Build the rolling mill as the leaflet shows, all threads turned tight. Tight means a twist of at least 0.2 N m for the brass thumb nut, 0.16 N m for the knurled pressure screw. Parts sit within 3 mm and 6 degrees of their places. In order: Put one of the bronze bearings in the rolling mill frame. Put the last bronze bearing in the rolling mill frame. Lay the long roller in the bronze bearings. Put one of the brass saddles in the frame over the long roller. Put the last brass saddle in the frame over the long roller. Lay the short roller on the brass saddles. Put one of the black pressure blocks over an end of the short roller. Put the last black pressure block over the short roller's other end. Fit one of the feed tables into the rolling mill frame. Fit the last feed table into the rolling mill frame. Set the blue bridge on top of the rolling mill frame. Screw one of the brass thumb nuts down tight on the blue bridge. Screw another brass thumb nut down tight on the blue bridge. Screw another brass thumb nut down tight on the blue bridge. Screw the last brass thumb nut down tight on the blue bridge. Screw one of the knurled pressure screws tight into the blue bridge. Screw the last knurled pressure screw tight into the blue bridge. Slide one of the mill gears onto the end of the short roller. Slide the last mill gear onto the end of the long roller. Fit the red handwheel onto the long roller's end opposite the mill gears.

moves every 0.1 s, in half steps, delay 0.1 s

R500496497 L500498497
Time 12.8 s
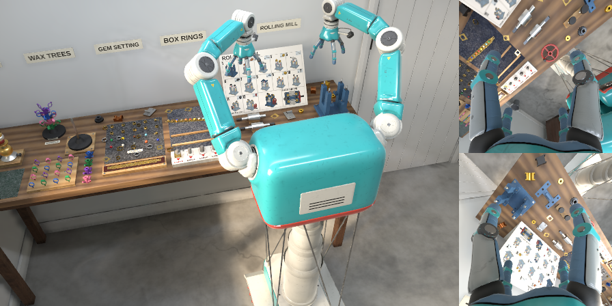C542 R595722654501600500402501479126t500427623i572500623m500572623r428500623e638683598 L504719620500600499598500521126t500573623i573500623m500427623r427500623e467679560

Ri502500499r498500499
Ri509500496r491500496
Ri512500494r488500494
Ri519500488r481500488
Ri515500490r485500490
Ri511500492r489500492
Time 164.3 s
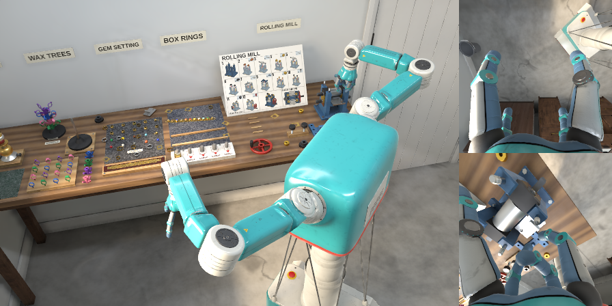C542 R619769657492600504519505402069t500400604i515500623m500483579r485500623e677722607 L451756462500600500558500582126t500573623i573500623m500427623r427500623e484707397

R412454485494550495500
R401466483494560495500
R400476482494562495500
R402480482495558494500
R419486484496544495500
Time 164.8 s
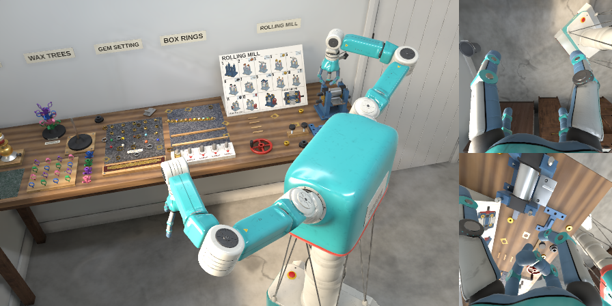C542 R596758653497600501474501403069t500400604i515500623m500483579r485500623e662715621 L451756462500600500558500582126t500573623i573500623m500427623r427500623e484707397

R443492489498528497500
R469494493500514500500
hold
hold
R502498499500500500500
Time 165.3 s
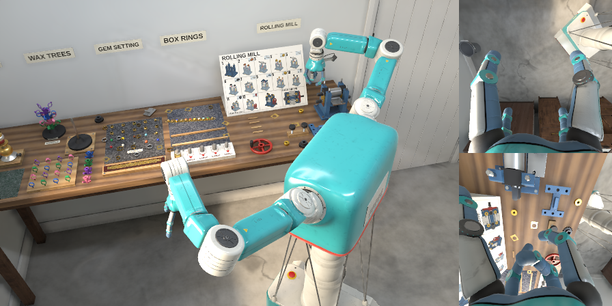C542 R583756651500600500452500412069t500400604i515500623m500483579r485500623e651711627 L451756462500600500558500582126t500573623i573500623m500427623r427500623e484707397

R502498499
hold
B505500504
B514500512
B523501523
R492500503 L494502502 B532501532
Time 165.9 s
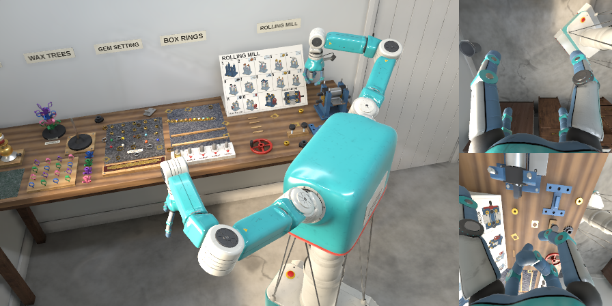C542 R580755652500600500453500412069t500400604i515500623m500483579r485500623e647711629 L449756461500600500557500582126t500573623i573500623m500427623r427500623e482707398

R496500501 B541501539
B548502545
L497498500 B555504552
B561504556
R497498500 B565505556
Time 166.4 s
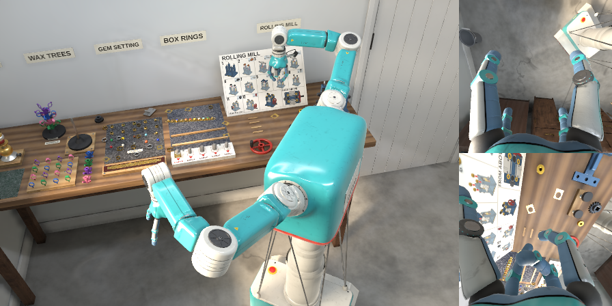C542 R537756662500600500467500406069t500400604i515500623m500483579r485500623e608711650 L437756454500600500544500590126t500573623i573500623m500427623r427500623e479707396

B568506557
B569507556
B569508551
B566509545
B563509538
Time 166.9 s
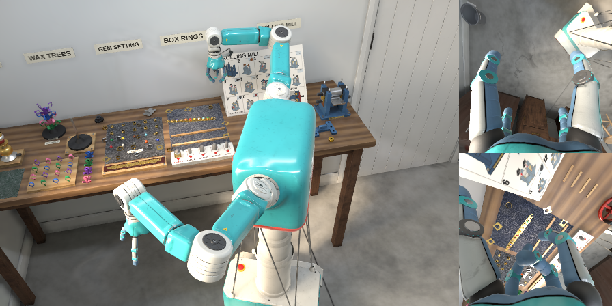C542 R466756665500600500491500400070t500400604i515500623m500483579r485500623e537711671 L421756439500600500520500598126t500573623i573500623m500427623r427500623e477708393

R503496500 B558510531
B553511526
B545511519
B536512512
R508496501 L504496502 B528513504
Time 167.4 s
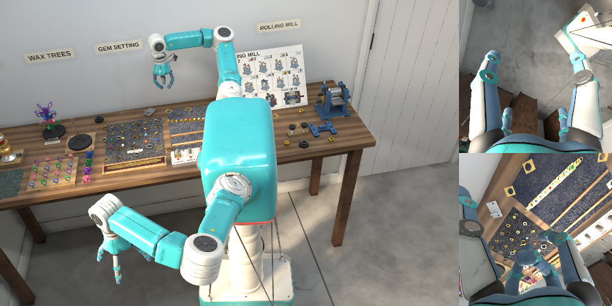C542 R409756657500600500510500401070t500400604i515500623m500483579r485500623e479711676 L408756426500600500501500600126t500573623i573500623m500427623r427500623e473707392

R508496501 B518513496
B508514487
hold
hold
hold
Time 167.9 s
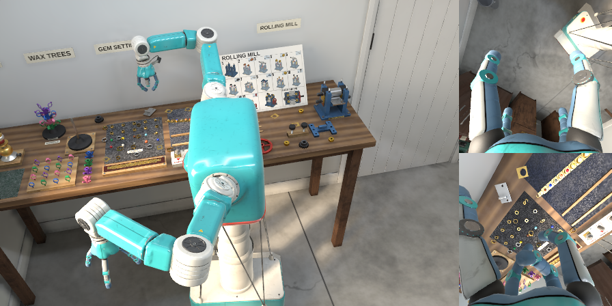C542 R397756655500600500513500401070t500399604i515500623m500483579r485500623e466711676 L401756424500600500499500600126t500573623i573500623m500427623r427500623e466707392

hold
hold
hold
R500494500500496500500 B500500500
R494474499500476500500
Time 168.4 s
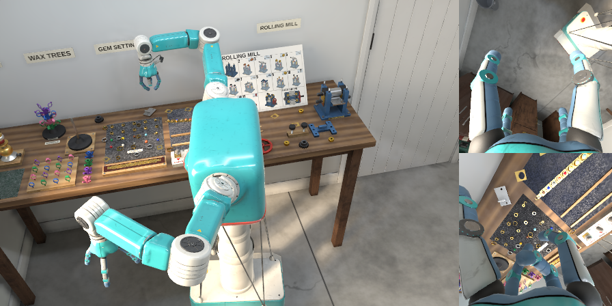C542 R398756655500600500512500401070t500399604i515500623m500483579r485500623e467711676 L401756425500600500500500600126t500573623i573500623m500427623r427500623e465707392

R480454498500450500500
R462456499500426500500
R444470500500410500500
R436494502500402500500
R438510505500400503500
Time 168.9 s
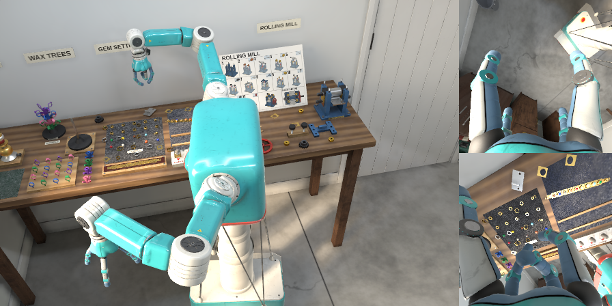C542 R390747655500600500560500420070t500399604i515500623m500483579r485500623e458709674 L401756425500600500500500600126t500573623i573500623m500427623r427500623e465707392

R449520512500400503500e460502488
R458526518501400502500e466502489
R466534521501400502500e475508494
R474538525498400501500e483512498
R482538529498398501500
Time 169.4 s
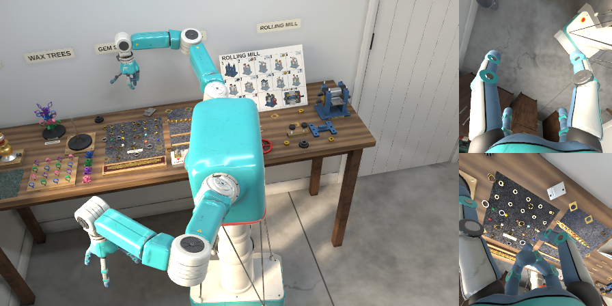C542 R377754659500600500600500500070t500399604i515500623m500483579r485500623e447710670 L401756425500600500500500600126t500573623i573500623m500427623r427500623e465707392

R489538531501398502500
R495538532501400502500
R499538534500400503500
R504540535498400501500
R507540535500400500500
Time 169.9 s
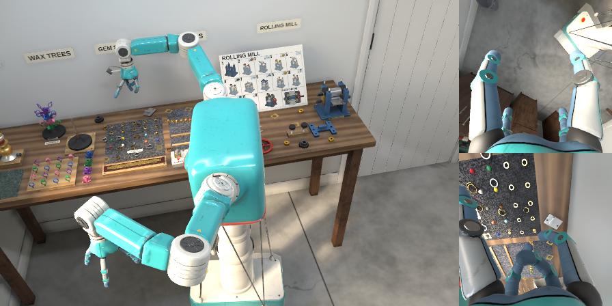C542 R373765667500600500559500581070t500399604i515500623m500483579r485500623e446714671 L401756425500600500500500600126t500573623i573500623m500427623r427500623e465707392

R507542535501400502500
R509544534501400502500e506508505
R511546534500400500500
R514550535500400500500
R514560535500400500500
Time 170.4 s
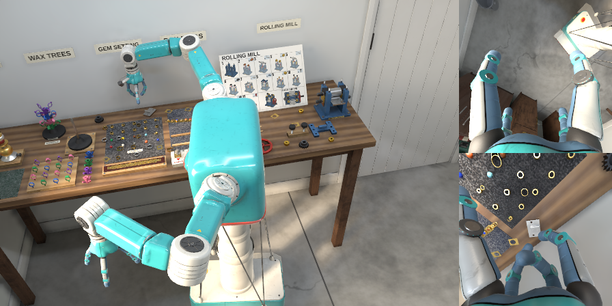C542 R375777677500600500471500596070t500399604i515500623m500483579r485500623e447718673 L401756425500600500500500600126t500573623i573500623m500427623r427500623e465707392

R512564531500404503500
R509560521500420503500
R507550512500442500500
R502530503500468500500
hold
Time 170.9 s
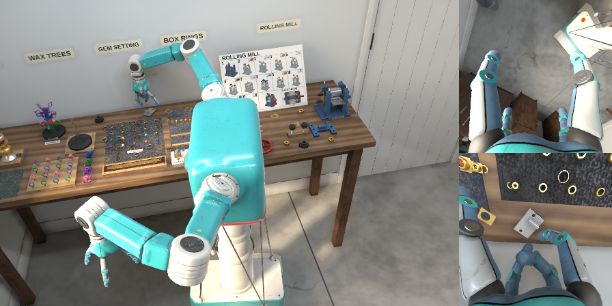C542 R378794684500600500412500548070t500399604i515500623m500483579r485500623e448723675 L401756425500600500500500600126t500573623i573500623m500427623r427500623e465707392

R502496499500498500500
hold
hold
hold
R502522496
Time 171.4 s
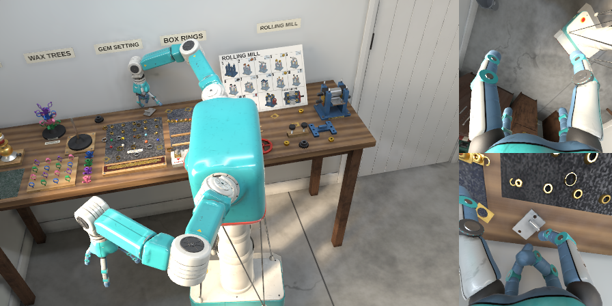C542 R378795683500600500410500543070t500399604i515500623m500483579r485500623e447724675 L401756425500600500500500600126t500573623i573500623m500427623r427500623e465707392

R502546493500502500500
R502552496
R502542499
R502524499
R502508499
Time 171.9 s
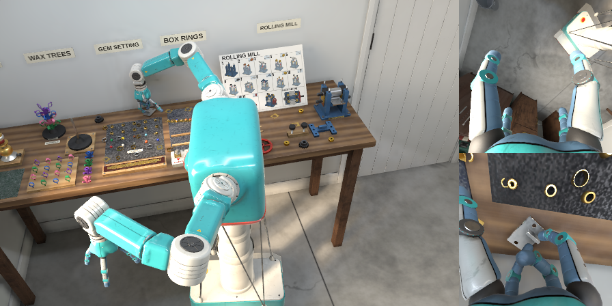C542 R378805683500600500410500544070t500399604i515500623m500483579r485500623e445727674 L401756425500600500500500600126t500573623i573500623m500427623r427500623e465707392

hold
hold
hold
Rr510500499
Ri494500500r518500492
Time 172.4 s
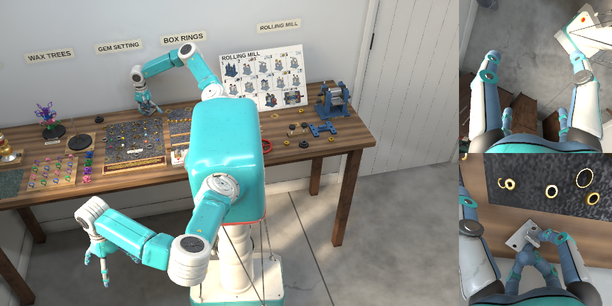C542 R378807682500600500410500544070t500399604i515500623m500483579r485500623e445728674 L401756424500600500500500600126t500573623i573500623m500427623r427500623e465707392

Ri481500491r519500490
Ri482500491r519500487
Rr518500485
hold
hold
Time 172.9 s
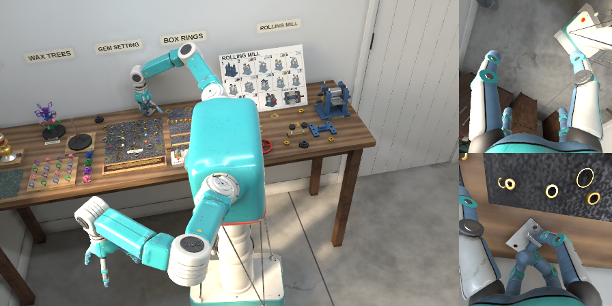C542 R378807682500600500410500544070t500399604i510500623m500483579r496500619e445728674 L401756425500600500500500600126t500573623i573500623m500427623r427500623e465707392

Rr517500487
hold
Ri485500491
hold
hold
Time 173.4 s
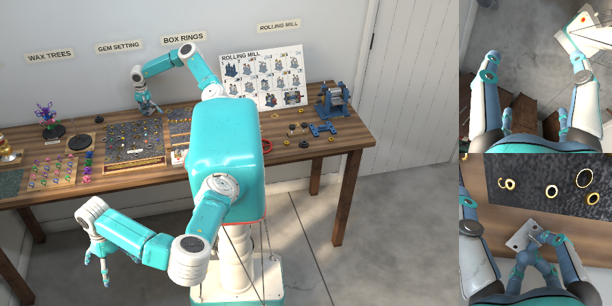C542 R378806682500600500410500544070t500399604i511500622m500483579r497500618e445728674 L401756424500600500500500600126t500573623i573500623m500427623r427500623e465707392

hold
hold
hold
hold
R500476500
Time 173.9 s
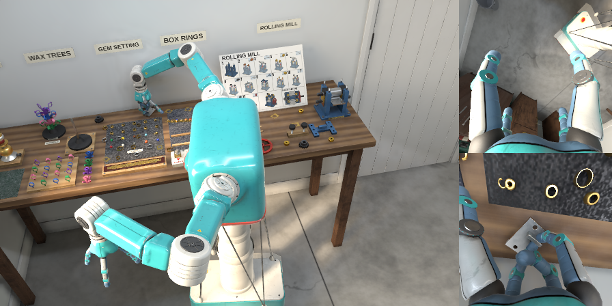C542 R378806682500600500410500544070t500399604i511500622m500483579r497500618e445728674 L401756424500600500500500600126t500573623i573500623m500427623r427500623e465707392

R502450499502502499500
R508424494502506499500e518466501
R516410488500512500500
R529410475500522500500
R540416464500532500500
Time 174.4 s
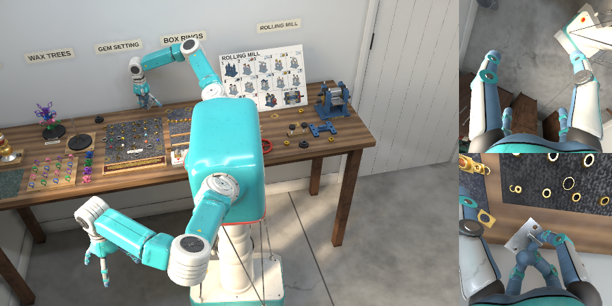C542 R379792681500600500412500548070t500399604i512500623m500483579r498500618e449722675 L401756424500600500500500600126t500573623i573500623m500427623r427500623e465707392

R548420458500538500500
R550424456500542500500
R551426455500544500500
R551426455499544498500
R551426455499540498500
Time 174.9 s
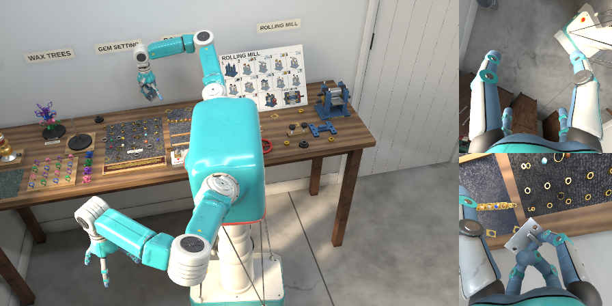C542 R391772670500600501434499575070t500399604i512500623m500483579r498500618e464715676 L401756425500600500500500600126t500573623i573500623m500427623r427500623e465707392

R550432456499536498500
R543446464500526500500
R530462474500516500500
R516480485497508500500
hold
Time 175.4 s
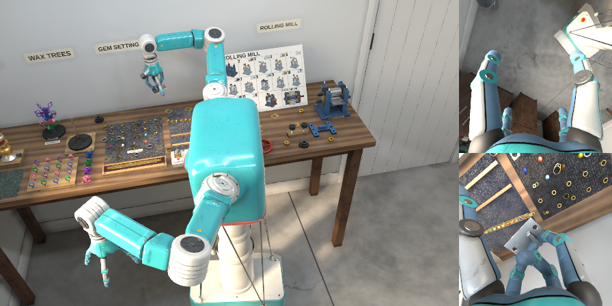C542 R403756660500600501458499591070t500399604i512500623m500483579r498500618e473712676 L401756424500600500500500600126t500573623i573500623m500427623r427500623e465707392

hold
hold
B499500500
B495500499
B489500499
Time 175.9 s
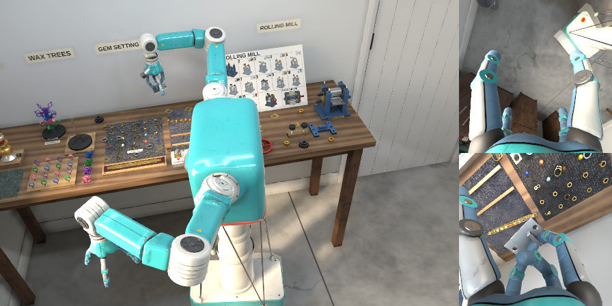C542 R404756659500600500459500591070t500399604i512500623m500483579r498500618e473712676 L401756424500600500500500600126t500573623i573500623m500427623r427500623e465707392

R506496501 B483500498
B477500497
B471500495
B466500494
B461500494
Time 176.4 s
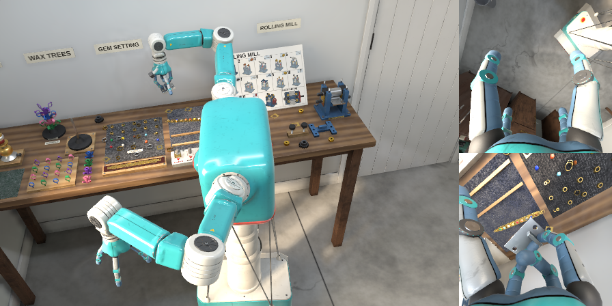C542 R415756659500600500460500591070t500399604i512500623m500483579r498500618e485712676 L410756425500600500500500600126t500573623i573500623m500427623r427500623e475707392

B455500494
B450500493
B446500493
B442500492
B439500492
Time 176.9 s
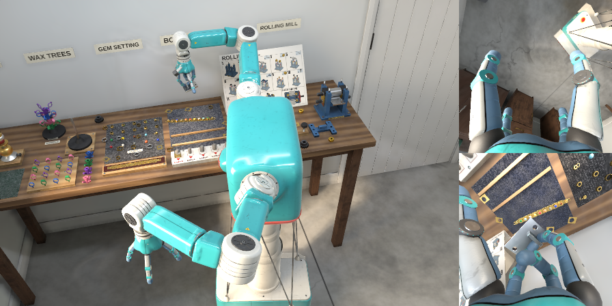C542 R442756661500600500461500592070t500399604i512500623m500483579r498500618e513712676 L434756426500600500502500600126t500573623i573500623m500427623r427500623e498707392

B435499491
B432499491
B431500489
B429500487
B427500487
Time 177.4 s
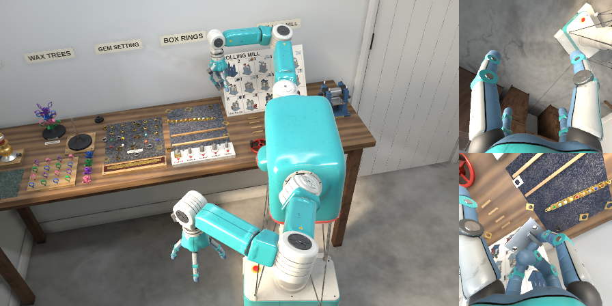C542 R480756661500600500463500593070t500399604i512500623m500483579r498500618e551712675 L467756427500600500504500600126t500573623i573500623m500427623r427500623e530707391

B426500487
B426500486
B426500485
B427501485
B429501485
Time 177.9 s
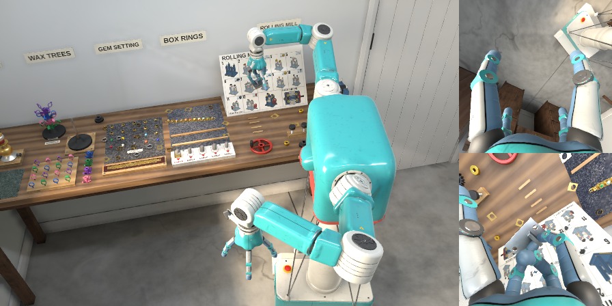C542 R524756660500600500465500594070t500399604i512500623m500483579r498500618e594712673 L505756427500600500506500600126t500573623i573500623m500427623r427500623e567707389

B430501486
B432501486
B435501485
B438501486
B442501487
